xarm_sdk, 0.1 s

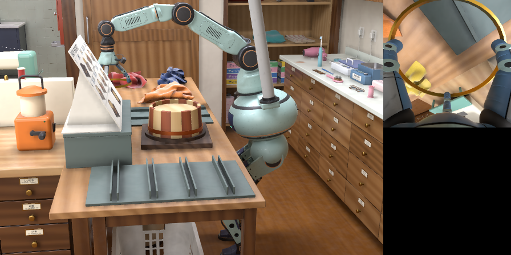R 603 121 121, -2 1 -100, 88 47 -1, 142, tips 0 -92 140, 80 46 140, -80 46 140. Base. Camera 241 2423 633, -1 -95 -30, -100 1 0
arm.set_servo_cartesian([603.3, 120.6, 120.6, -179.3, -0.9, 117.8])
arm.set_gripper_position(850)
arm.move_thumb(0.0, -92.3, 139.7)
arm.move_index(79.9, 45.9, 140.1)
arm.move_middle(-80.4, 46.4, 139.5)
base.move(0.0, 0.0, 0.0)

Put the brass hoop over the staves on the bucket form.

arm.set_servo_cartesian([579.8, 152.7, 156.4, -178.6, -0.9, 123.8])
arm.move_thumb(0.0, -103.6, 132.7)
arm.move_index(92.4, 54.9, 130.2)
arm.move_middle(-93.4, 55.3, 129.6)
base.move(0.1, -0.1, 0.0)
